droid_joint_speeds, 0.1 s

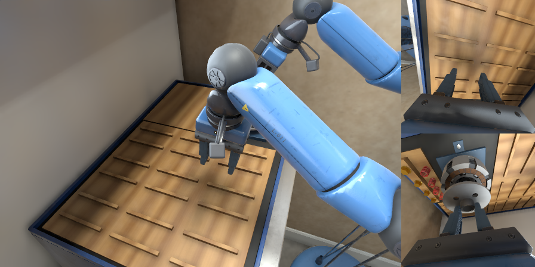R joints -24 2 125 -5 -97 8, 483 -56 142, 48 12 -87, -25 97 0, 31. L joints -4 -2 123 0 -113 -71, 426 189 82, 14 -1 -99, 96 25 13, 52. Torso joints 832. Base. Camera 208 501 476, 49 -59 -64, -80 -60 -6

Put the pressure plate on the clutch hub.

[-0.01, -0.03, 0.01, -0.01, 0.02, 0.01, 0.78, 0.00, -0.01, 0.01, 0.00, 0.00, 0.00, 0.45, 0.000, 0.000, 0.000, 0.00]
